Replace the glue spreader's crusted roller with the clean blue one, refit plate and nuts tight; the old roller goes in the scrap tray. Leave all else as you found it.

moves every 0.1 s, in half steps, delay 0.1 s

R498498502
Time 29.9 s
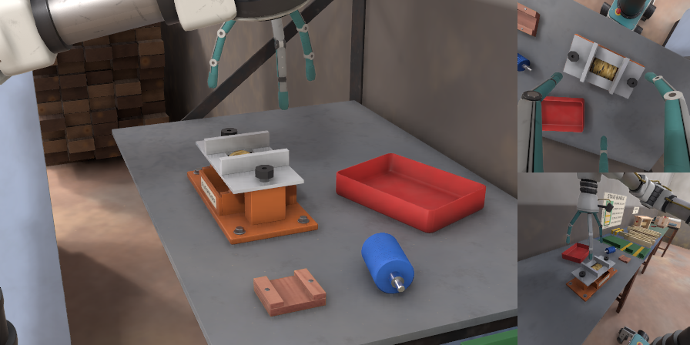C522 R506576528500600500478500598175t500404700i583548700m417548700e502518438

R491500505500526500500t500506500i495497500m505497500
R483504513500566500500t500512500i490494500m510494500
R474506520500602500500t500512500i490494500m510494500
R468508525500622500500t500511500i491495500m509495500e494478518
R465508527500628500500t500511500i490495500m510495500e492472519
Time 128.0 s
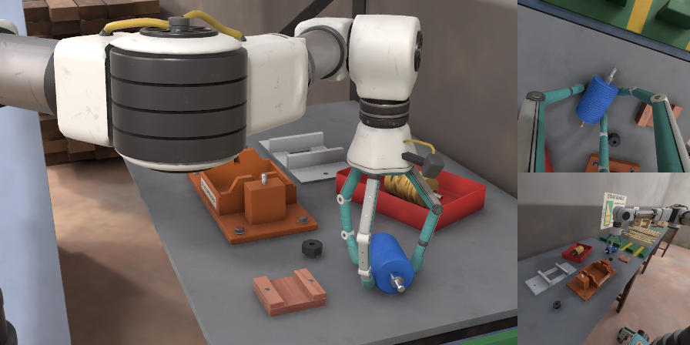C522 R540618455500600500400500490060t500457700i529516700m471517700e487536380

Rt500512500
Rt500512499m500499499
Rt500511500i500499499
Ri500496499m500495499
Ri500493499m500492499
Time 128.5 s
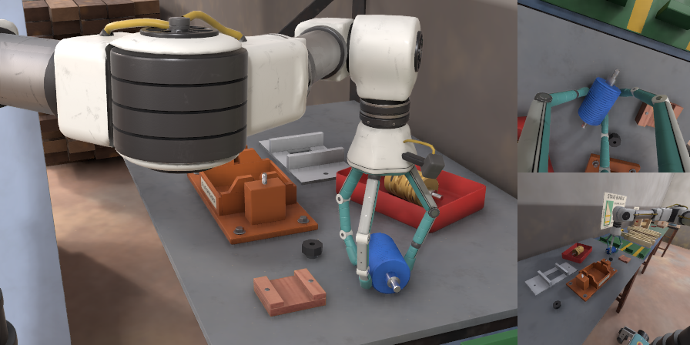C522 R540618455500600500400500490059t500463701i529520699m471520699e487536380

Ri500490499m501490499
Ri500487499m501487499
hold
hold
R498484500
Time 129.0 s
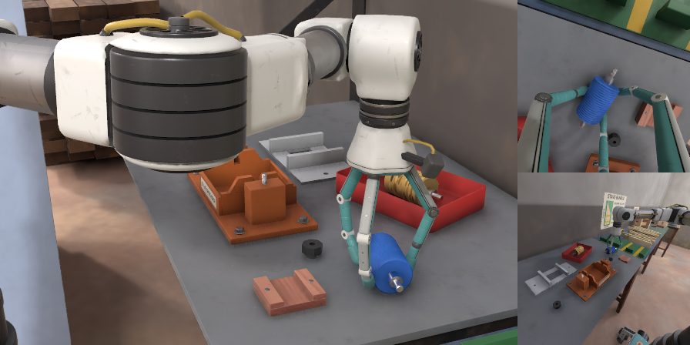C522 R540618455500600500400500490058t500459702i529515699m471515699e487536380

R498466500
R498440502i499503501m500503501
R498418504500498500500i499505501m500505501
R495398506500496500500i498506501m501505501
R493390509500494500500i499500500m501499499e500458504
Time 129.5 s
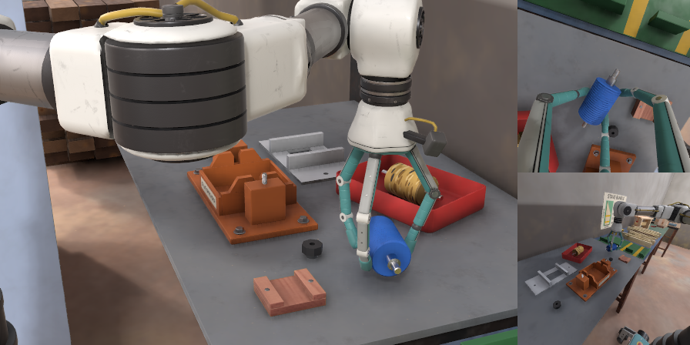C522 R540608455500600500401500489060t500464701i529522700m471522701e486532380

R482402522500494500500i499493498m501493498e503458510
R468420541500492500500i500487497m500487497e508464519
R450448566498492500500e514474525
R436470587500492500500i500495500m501496500e521482536
R425486602500492500500i500496501m501496501e526486545
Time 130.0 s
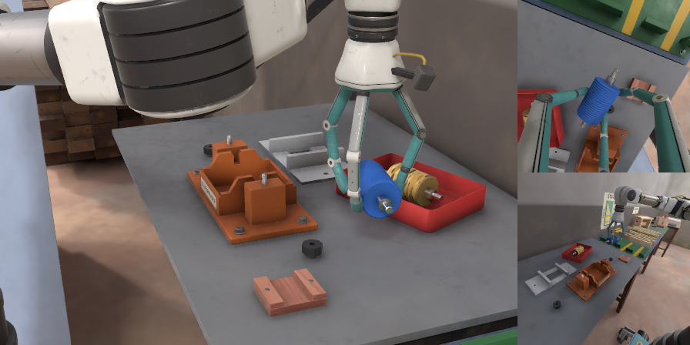C522 R533593464500600500401500484059t500461701i529518699m470517699e488525384

R420494609500492500500i500495502m502496502e531490555
R416496613500492500500i500492502m502493502e533490561
R414496613500492500500i499491501m502491501e534490569
R414496613500492500500i498490498m502489498e533488575
R414496613500492500500e533488581
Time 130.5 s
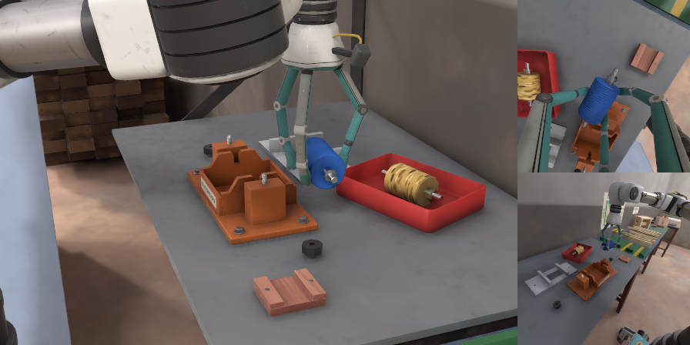C522 R517593486500600500402500479058t500460702i530517702m471517702e495522398

R413496615500492500500e531486585
R416496613502492500500e528490591
R418496609502492500500e524490592
R423500602502492502500e520494590
R434510586500492502500
